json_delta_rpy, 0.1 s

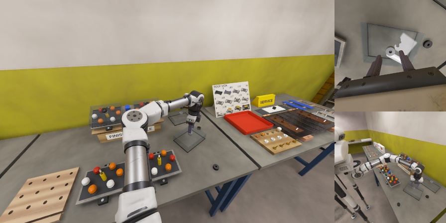R 742 -336 103, 1 0 -100, 70 -71 0, 48. Base. Camera 255 -26 584, 81 -25 -53, -29 -96 0

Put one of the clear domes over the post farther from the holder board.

{"arm": {"position": {"x": 0.2, "y": 0.1, "z": -8.4}}}
